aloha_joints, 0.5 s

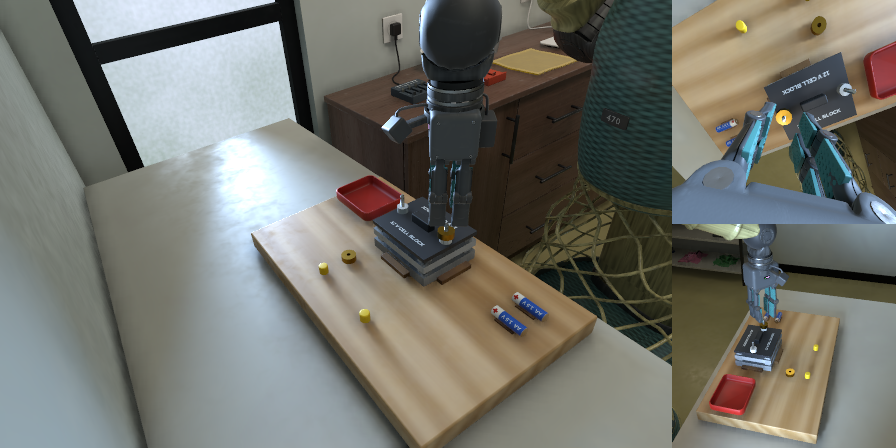R joints 138 -1 48 90 -34 -63 86, 699 170 153, 1 0 -100, -49 -87 0, 34. Torso joints 478. Camera 982 591 504, -22 -77 -60, -93 35 -11
[2.407, -0.014, 0.838, 1.567, -0.593, -1.098, 1.506, 0.30, 0.478]

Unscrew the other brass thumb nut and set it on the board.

[2.452, -0.082, 0.738, 1.575, -0.469, -1.027, 1.904, 0.30, 0.479]
